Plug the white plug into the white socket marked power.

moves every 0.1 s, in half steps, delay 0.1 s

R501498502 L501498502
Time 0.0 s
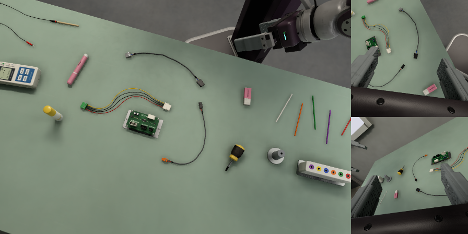C575 R491653409503521402409541506094e500573470 L544653342439575528570534562094e576544348

R501504502 L501504502
R499516503e500518500 L499516503e500518500
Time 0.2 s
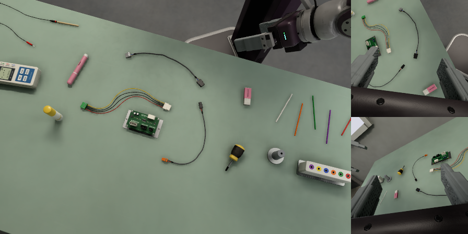C575 R491653409503521402409541506094e500573470 L544653341439575528570534562094e576544348

R499532503e500534500 L499532503e499534503
R501546502e500546500 L499544503e500544500
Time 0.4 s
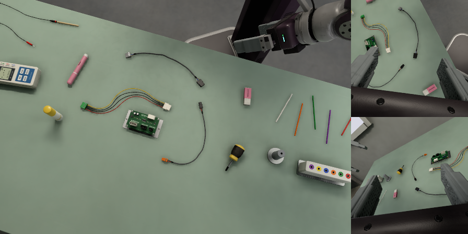C575 R491657409503521402409541506094e500577470 L544657342439575528570534562094e576548348

R501552502e496554498 L501552502e502550492
R499548503e497548499 L501548502e501546494
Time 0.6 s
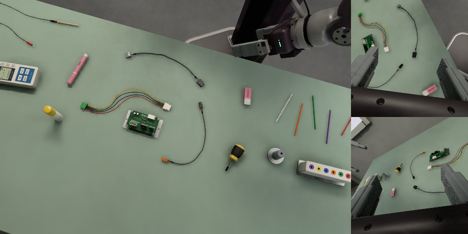C575 R491663409503521402409541506094e499583470 L544663342439575528570534562094e577554347

R499542503e500542500 L501540502e500542500
R501538502e500540500 L499538503e499540503
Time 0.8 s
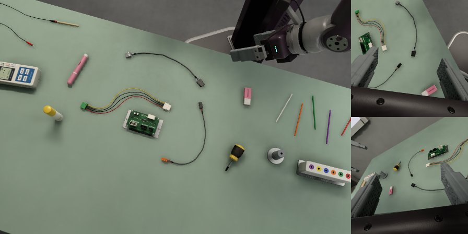C575 R491667409503521402409541506094e499588470 L544668342439575528570534562094e577559347

R502534503e503536501 L499534503e499538506
R499522503e507524503 L501522502e497526511
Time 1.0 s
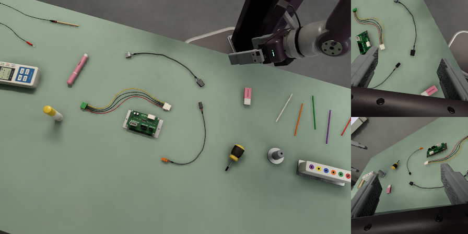C575 R491671409503521402409541506094e499590470 L544671342439575528570534562094e577561347

R499508503 L501506502
hold
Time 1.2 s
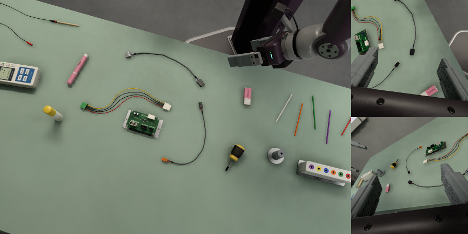C575 R491673409503521402409541506094e500593470 L544673341439575528570534562094e576564348

hold
hold
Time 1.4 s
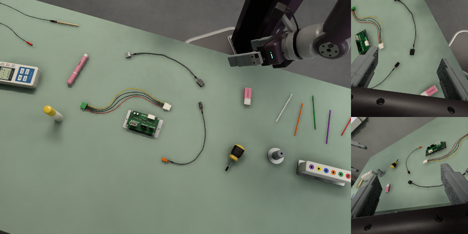C575 R491672409503521402409541506094e500593470 L544673342439575528570534562094e576564348

hold
L501500502
L500506493500496496500
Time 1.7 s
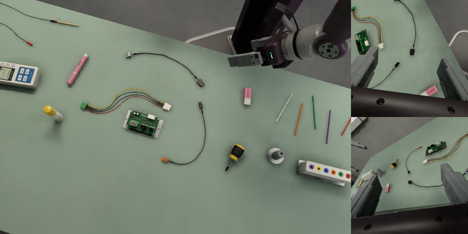C575 R491673409503521402409541506094e500593470 L544673341439575528570534562094e576564348

L497520473500488488500
L494536452500480481500
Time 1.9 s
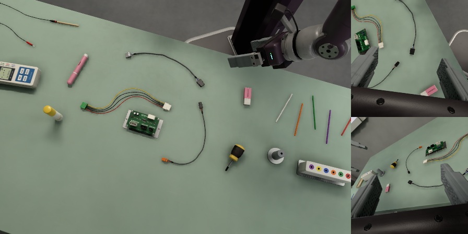C575 R491673409503521402409541506094e500593470 L544674340441576526570532564094e575565347

L491550428499468472500
L487564407498456466500
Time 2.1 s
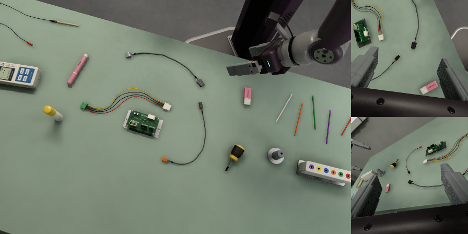C575 R491673409503521402409541506094e500593470 L543679334445581522566526570094e573568343

L479572391496446463500
L471576377490434461500
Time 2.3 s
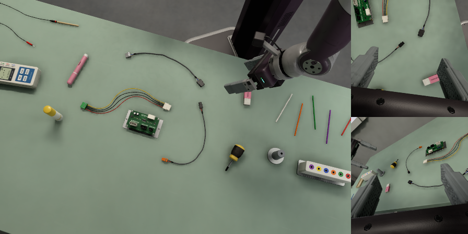C575 R491673409503521402409541506094e500593470 L542685326451586515560520578094e570570341

L462578371484422463500
L453574371478410464500
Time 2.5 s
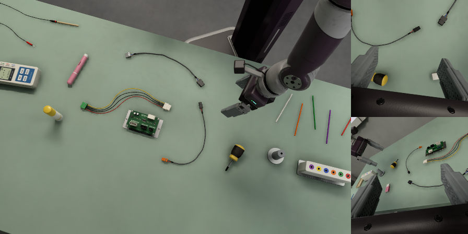C575 R491673409503521402409541506094e500593470 L539694312462593503542514589094e564575335

L443566382472402470500
L433554400463396478500
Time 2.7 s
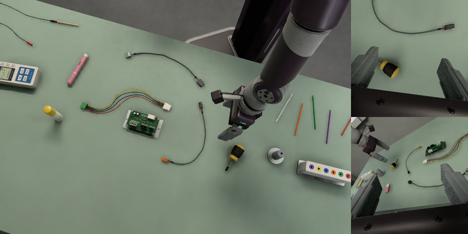C575 R491673409503521402409541506094e500593470 L534703298477597487514516598094e554582331

L427542425454394486500
L425532459447394495500
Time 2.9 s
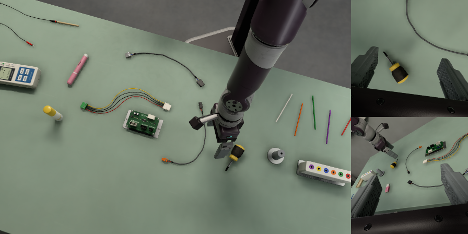C575 R491673409503521402409541506094e500593470 L527710287495595470479528594094e542592331

L428522491439396505500
L431504515435398517500
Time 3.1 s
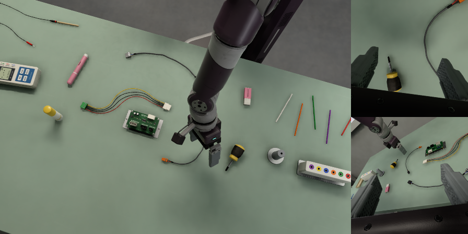C575 R491673409503521402409541506094e500593470 L519714282513588455447545572094e532603337

L437484535437392532500
L445474555442386543500
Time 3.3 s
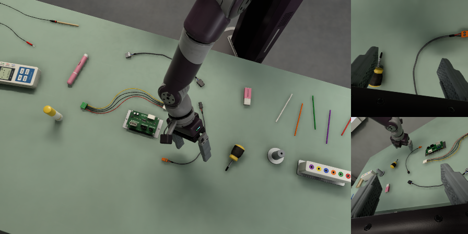C575 R491673409503521402409541506094e500593470 L512716282529577443423554534094e522613343

L451476580449390543500
L454484600458400538500
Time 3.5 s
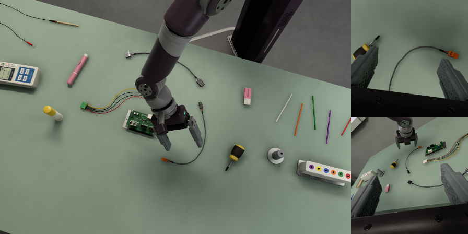C575 R491673409503521402409541506094e500593470 L506713288542570442411543487094e515618349

L457492609465410531500
L463496610473422524500
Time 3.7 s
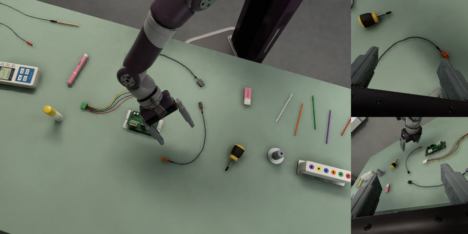C575 R491673409503521402409541506094e500593470 L500711298553568449418524448094e510622354

L468498600480438517500
Re501500502 L476498583489452512500e461494517
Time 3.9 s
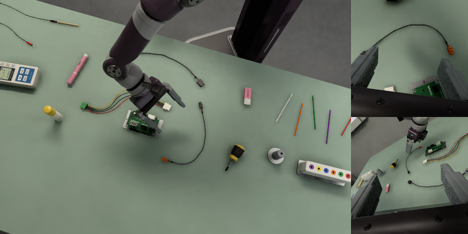C575 R491673409503521402409541506094e500593470 L495711312561568460440507421094e505625360

L484498562494466509500e470492512
L491498539496480505500e487502510
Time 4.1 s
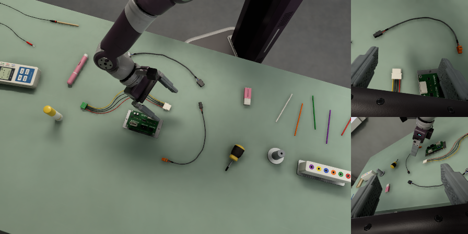C575 R491673409503521402409541506094e500593470 L493711319564569465450502413094e502624361

L499498517
hold
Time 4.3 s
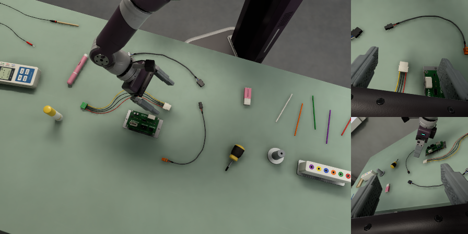C575 R491673409503521402409541506094e501593470 L491710323565569469458499409094e501624362

hold
L503498501500498500500
